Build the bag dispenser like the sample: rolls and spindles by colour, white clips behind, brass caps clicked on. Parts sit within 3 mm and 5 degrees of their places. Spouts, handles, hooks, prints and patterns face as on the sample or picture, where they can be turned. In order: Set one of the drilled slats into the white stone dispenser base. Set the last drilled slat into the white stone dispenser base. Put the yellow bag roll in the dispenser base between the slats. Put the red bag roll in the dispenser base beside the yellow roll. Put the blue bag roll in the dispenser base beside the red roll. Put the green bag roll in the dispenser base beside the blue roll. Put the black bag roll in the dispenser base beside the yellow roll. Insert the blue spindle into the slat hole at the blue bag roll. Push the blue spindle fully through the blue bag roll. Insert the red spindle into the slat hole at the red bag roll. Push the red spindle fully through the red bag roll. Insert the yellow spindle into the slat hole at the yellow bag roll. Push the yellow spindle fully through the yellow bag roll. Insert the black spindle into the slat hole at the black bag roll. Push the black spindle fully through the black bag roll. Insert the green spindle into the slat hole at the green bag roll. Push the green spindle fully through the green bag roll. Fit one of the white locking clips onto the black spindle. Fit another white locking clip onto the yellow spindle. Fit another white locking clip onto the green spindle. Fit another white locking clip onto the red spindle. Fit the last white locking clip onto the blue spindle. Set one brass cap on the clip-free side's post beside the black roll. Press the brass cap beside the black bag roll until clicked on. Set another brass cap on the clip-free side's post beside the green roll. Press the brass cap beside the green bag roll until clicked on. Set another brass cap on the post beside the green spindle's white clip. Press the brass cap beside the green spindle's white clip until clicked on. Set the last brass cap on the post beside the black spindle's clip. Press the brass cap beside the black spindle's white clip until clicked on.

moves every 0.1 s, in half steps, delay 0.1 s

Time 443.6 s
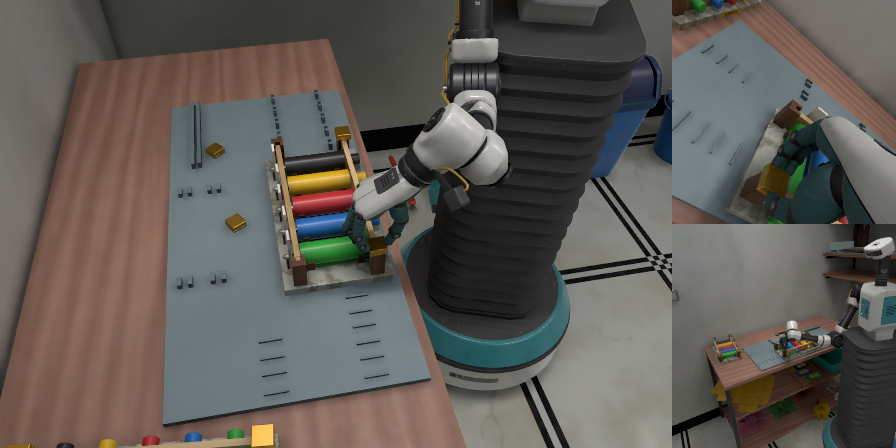C546 R517673410501600501401501485024t515527623i524566625m507567625r490543556l478542551e565650485

R500504503
R500504503
hold
hold
R502500501t501512497i499494498m499494498
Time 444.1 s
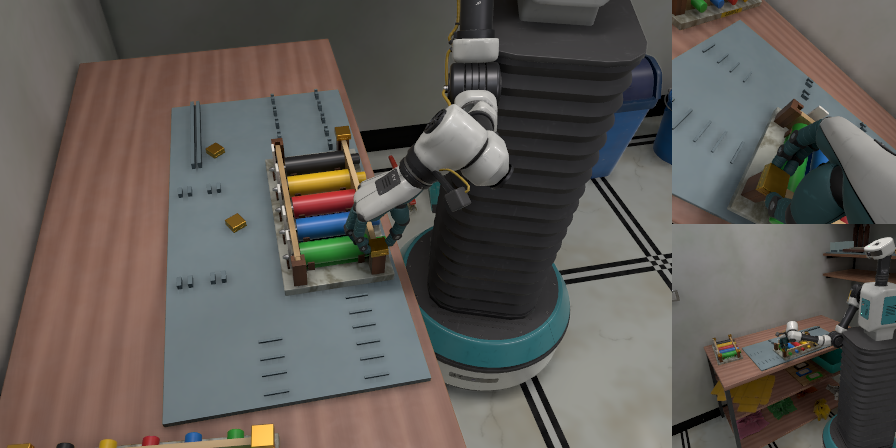C546 R517673410500600501401500485024t515527623i524566625m507566625r490543556l478542551e565650486

R502498501t500501500i500500501m500500501
R502496501t500498500i500502500m500502500
R502492501t500497500i500504500m500504500
R503484500
R504476501i500502500
